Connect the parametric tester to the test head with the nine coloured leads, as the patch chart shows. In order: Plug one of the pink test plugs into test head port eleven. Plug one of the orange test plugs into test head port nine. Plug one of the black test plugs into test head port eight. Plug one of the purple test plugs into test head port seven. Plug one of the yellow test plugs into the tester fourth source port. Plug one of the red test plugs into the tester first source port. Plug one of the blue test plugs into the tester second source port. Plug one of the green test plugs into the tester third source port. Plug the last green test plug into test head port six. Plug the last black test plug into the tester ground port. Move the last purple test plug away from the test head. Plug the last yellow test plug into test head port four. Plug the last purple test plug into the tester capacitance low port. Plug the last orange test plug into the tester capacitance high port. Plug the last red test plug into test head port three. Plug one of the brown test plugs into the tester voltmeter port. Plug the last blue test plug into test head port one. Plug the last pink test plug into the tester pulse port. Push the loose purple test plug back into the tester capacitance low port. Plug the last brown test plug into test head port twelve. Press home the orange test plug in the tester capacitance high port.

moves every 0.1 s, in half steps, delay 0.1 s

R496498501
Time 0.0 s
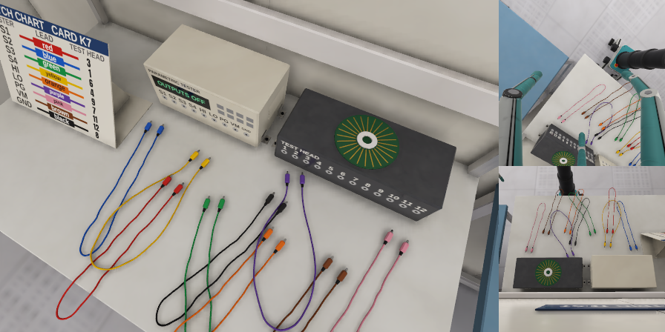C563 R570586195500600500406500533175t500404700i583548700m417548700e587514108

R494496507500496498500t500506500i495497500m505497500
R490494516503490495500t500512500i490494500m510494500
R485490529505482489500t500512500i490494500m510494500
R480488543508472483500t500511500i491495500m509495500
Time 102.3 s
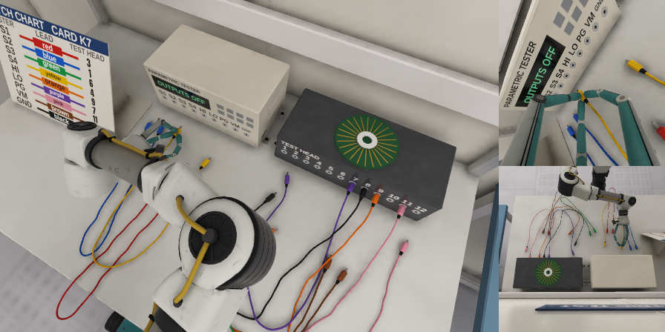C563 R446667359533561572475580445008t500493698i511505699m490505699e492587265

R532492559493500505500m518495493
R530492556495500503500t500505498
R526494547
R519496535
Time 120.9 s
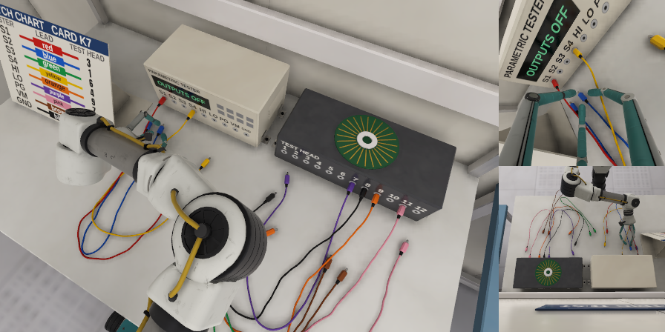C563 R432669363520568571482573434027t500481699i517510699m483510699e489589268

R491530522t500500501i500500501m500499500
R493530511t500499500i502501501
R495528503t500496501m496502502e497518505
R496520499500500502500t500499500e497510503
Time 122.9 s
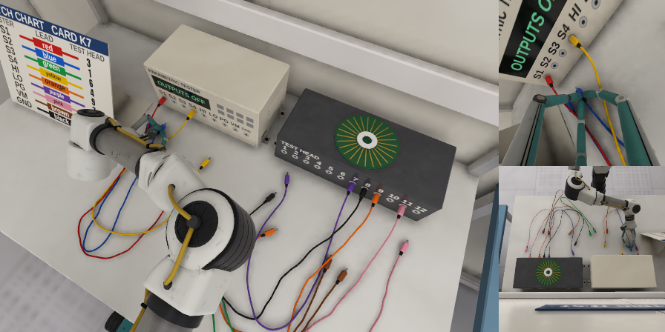C563 R430676368519568571482573434000t500495698i506502698m494503698e486593270

R490446491509520496500i493496497m507496497
R491468494512524494500t500497502i502501502m499501502
Rt500500501i498499500m502499500
Rt500497501i501501501m499501501
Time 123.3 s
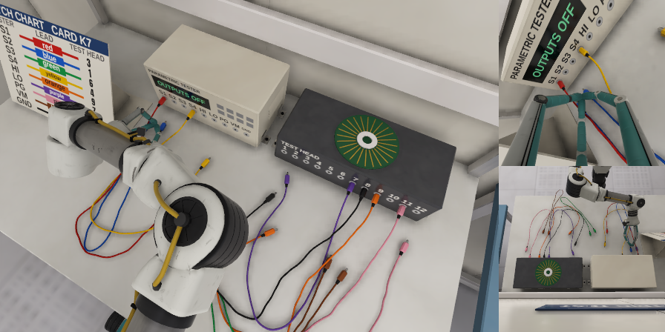C563 R430667367526565571478576439000t500494698i506503698m494503698e482589271

hold
hold
R496498499
hold
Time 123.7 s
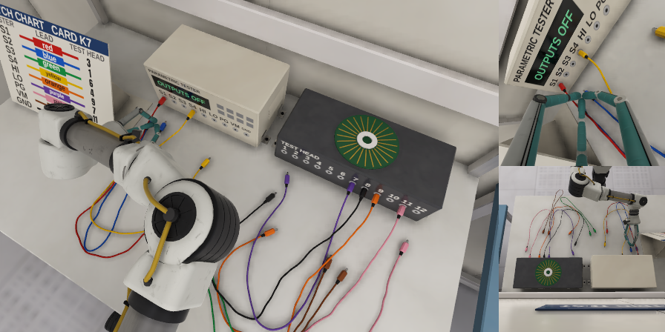C563 R430666367530563571476577441003t500492699i507504699m493504699e480589272

R498494500t500496500i504503500m496503500
R498484500t500490500i509506500m491506500
R498476498t500485500i513508500m487508500
R498480498
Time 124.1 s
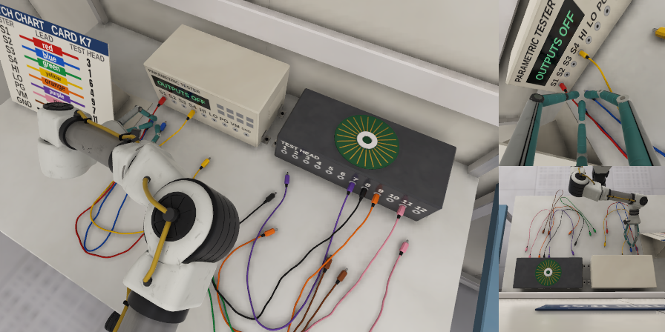C563 R430665367530563571476577441017t500484699i513508699m487508699e480589272

hold
R498494500
hold
hold
R510496482496494501500
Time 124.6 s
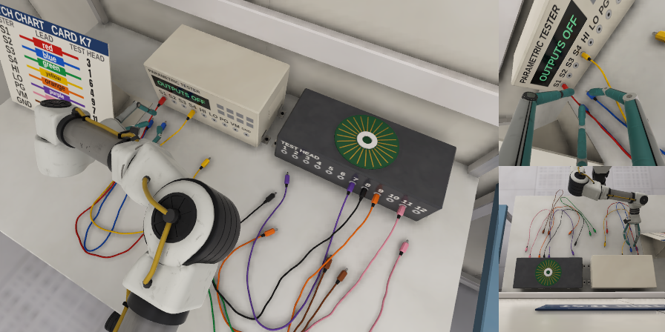C563 R430663367530563571476577441035t500476699i520512699m480512699e481587272

R522496466491488504500
R525508471491486504500
R518520486491488504500
R506522499493492503500
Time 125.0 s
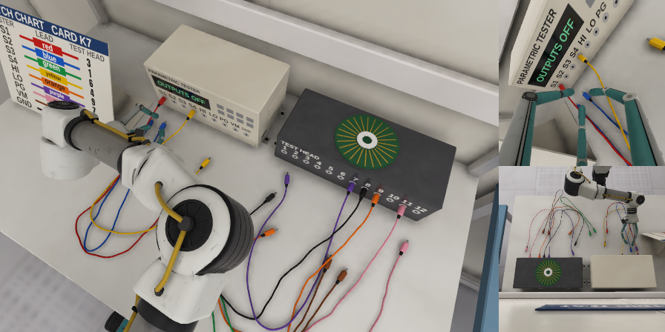C563 R432664363526566571478575438035t500476699i520512699m480512699e486587268

R502514502
hold
hold
hold
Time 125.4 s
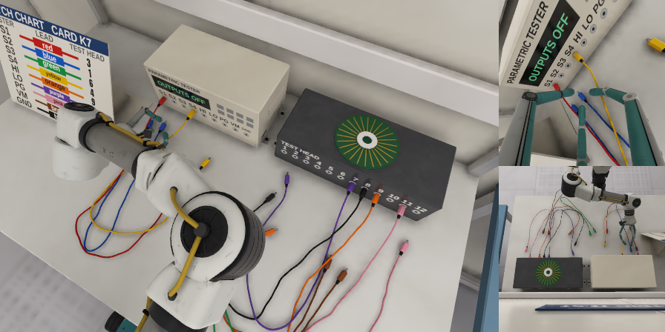C563 R434667363522568570479573435035t500476699i520512699m480512699e489589267

R493506513t500502500i498499500m502499500
R490514526t500504500i496498500m504498500
R485524538t500504500
R487530540t500501500i499499500m501499500
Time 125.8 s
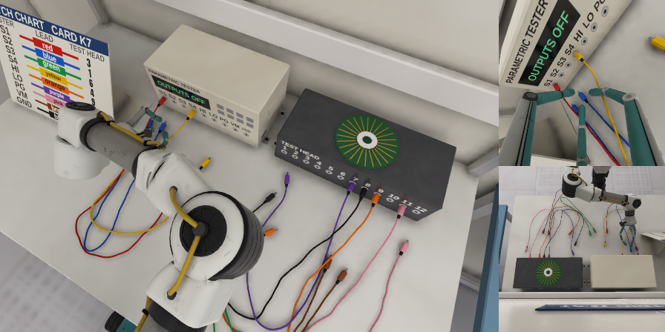C563 R433668365522568570479573435031t500478699i519511699m481511699e488590268

R489532530t500505499i494496498m506496498
R492532519t500501500i499499500m501499500e483520512
R494532509t500503499i497498499m504498499
R497526503t500499501i502501501m498501501
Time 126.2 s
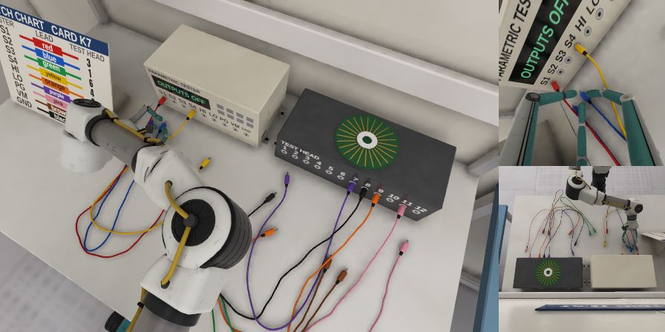C563 R431673370522569569479573435020t500482699i514508698m486508698e484594271

R498518500i502501501m498501501
R498510500t500500501i500500501m500500501
R496506499t500505500i497498501m503498501
R496504499i496498500m504498500
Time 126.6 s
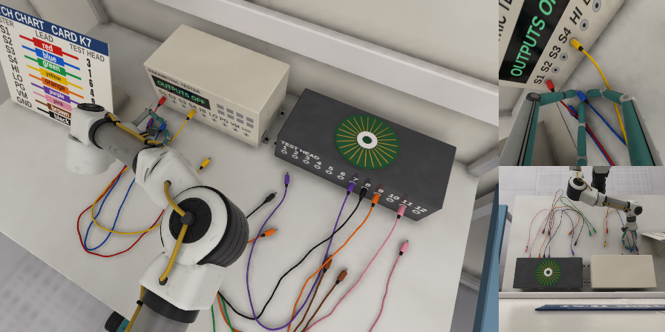C563 R431677371522568570479573435023t500481700i516509699m485508699e483595272

Rt500505500i496498500m504498500
R498502500t500505500i495498500m505498500
R498502500t500505500i499501500m501501500
Rt500503499i495499499m505499499
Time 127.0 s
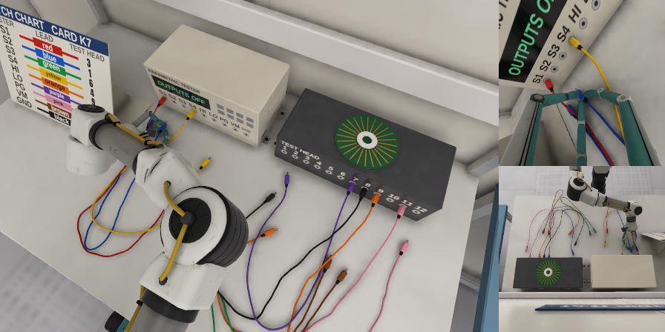C563 R431677371522568570479573435012t500488700i512505700m488505700e483596272

Rt500507497i489496496m511495496
Rt500508497i487494496m513494496
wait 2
R497484495
R494466490
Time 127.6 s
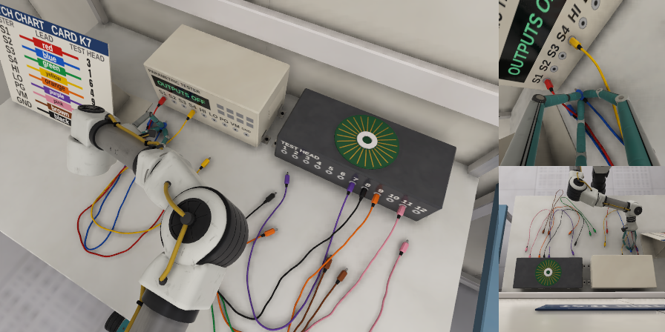C563 R431677371522568570479573435008t500492698i511504700m489504700e483596272

R491440486502504498500
R488428483505508497500
R488440483509514496500
R487468485512520494500
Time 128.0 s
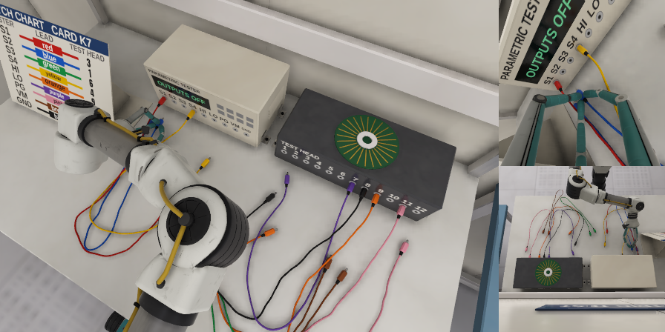C563 R430669369524567570478574437007t500493698i511504700m489504700e483592271

R490490490512520494500
R494502492512516494500
R497502497507510495500
R497502497
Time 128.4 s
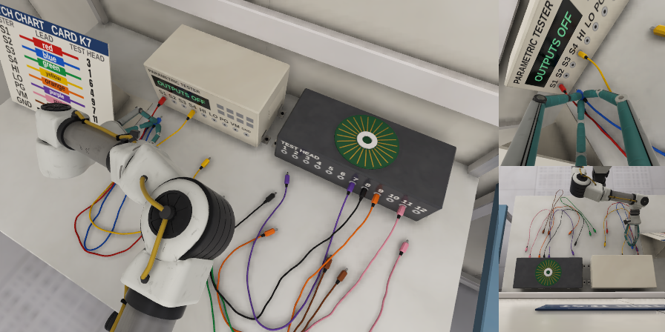C563 R430667367533562571474579444007t500493698i511504700m489504700e479590273

hold
hold
hold
R506498512500502500500t500508497i484493493m517493493
R514496528500504500500t500509497i483492493m518492493
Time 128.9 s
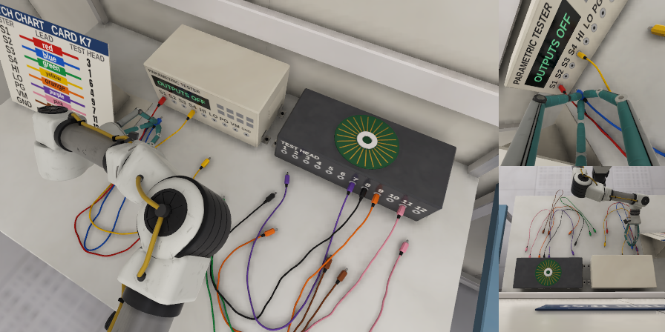C563 R430667367534561571474579445007t500493698i511504700m489504700e477590274

R524494547i482492493e495504503
R528494556
R529494554502502500500
R523496544
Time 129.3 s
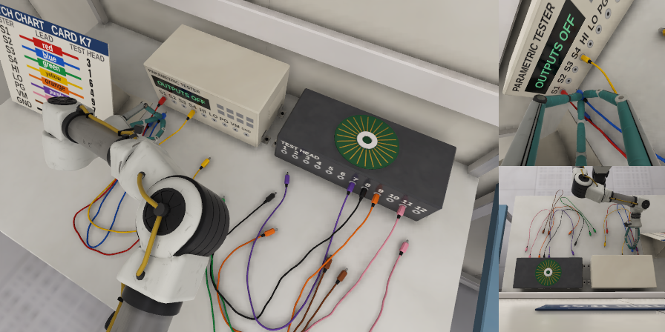C563 R433667373536561571473579445006t500494698i511504700m490504700e477591274

R517498535
R511498525
R506500518
R503500513
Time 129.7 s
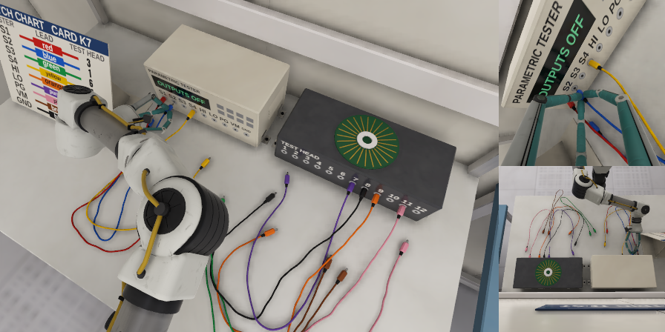C563 R437666380536561571472579446006t500494698i511504700m490504700e476592274

R506500512
R506500510i481493493m519492493
R508500510t500505498i482493493m518492492
Rm518492493
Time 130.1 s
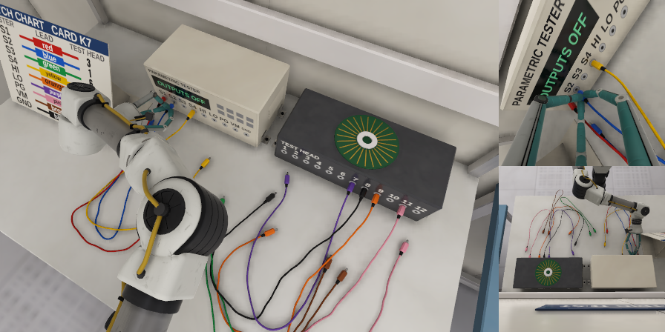C563 R437666381536561571472579446004t500497697i510504699m490504700e476593275

Rm518493493
hold
Rt500502500
hold
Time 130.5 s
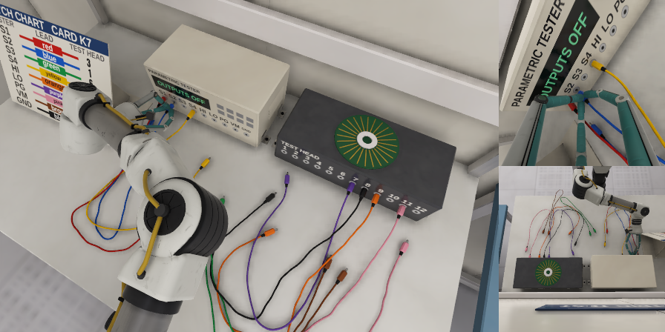C563 R438667381535561571472579446003t500498696i510505699m490504700e476593275

R502498500t500501500i483493493m517494493
R496500489t500500501i484494494m516495494
R488500479i485495494
R480500469m516496494
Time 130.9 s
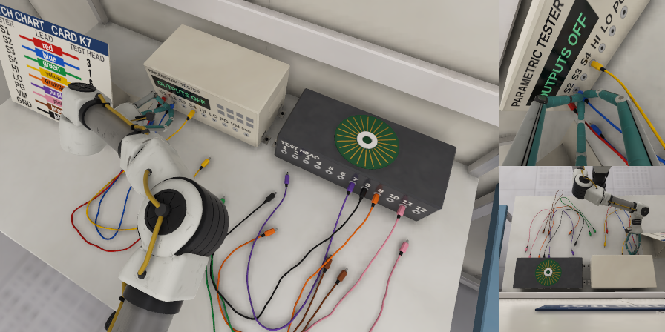C563 R438667381536561571472579446004t500497697i511504700m490504700e476593275

R476496462500500498500i485497495m515497495
R476496462t500500499
R482498469
R488498481m515498495
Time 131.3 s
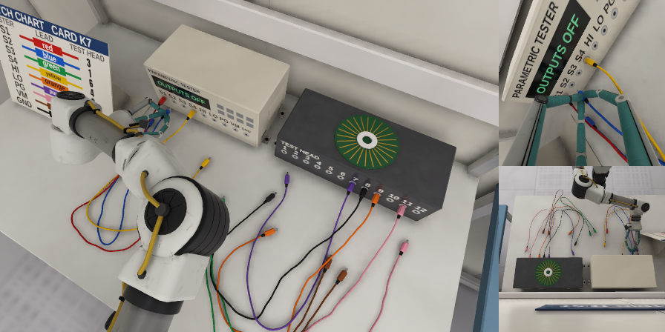C563 R435667375536560571473580446005t500496697i511504700m490504700e477592274

Rt500500501
hold
hold
hold
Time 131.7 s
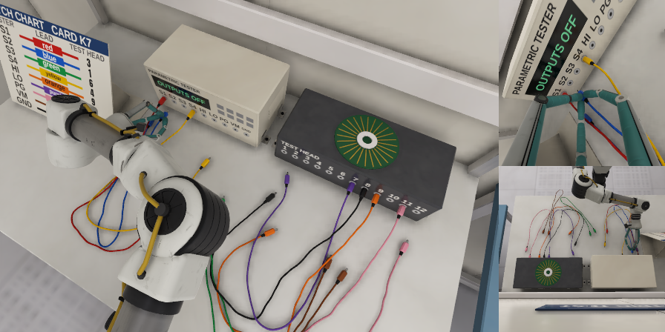C563 R434667374536561571473580446005t500496698i511504700m490504700e477592274

R510498484i486498495
R528498467
R557498447500502498500e561484469
R583500435502502498500e578480456
R599504426e591480445
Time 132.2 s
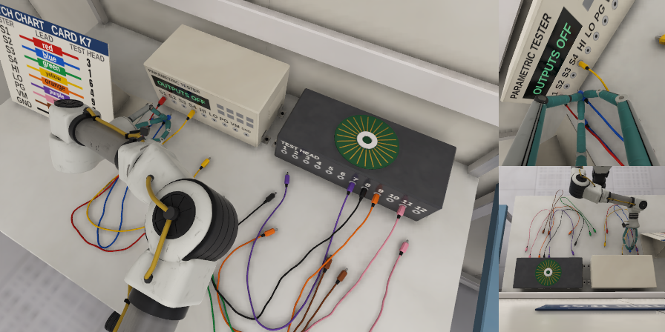C563 R438667370536560571473580446005t500496698i511504700m490504700e481590272

R603512425502502498500e592488441
R584528439t500504498i487494495m513494495
R557544458
R528548478500502498500
